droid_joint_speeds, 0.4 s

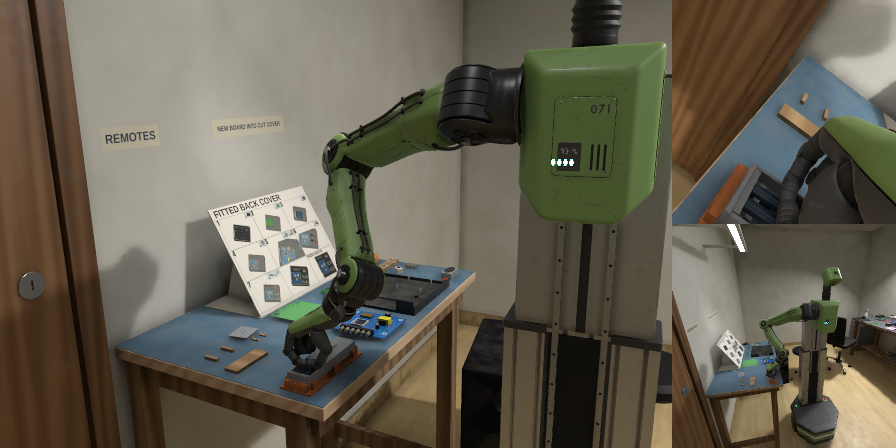R joints -62 60 123 -79 140, 126 -461 23, 1 -4 -100, 0 -100 4, 0, tips 17 41 104, 20 51 105, 7 45 63, -11 43 55. Torso joints 821. Base. Camera 973 80 534, -85 -47 -22, -48 88 -3

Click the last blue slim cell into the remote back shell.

[-0.03, 0.04, 0.05, -0.05, 0.05, 1.00, 0.000, 0.000, 0.000, 0.000, 0.000, 0.000, 0.000, 0.000, 0.000, 0.000, 0.000, 0.000, 0.004, 0.000, 0.000, 0.000]
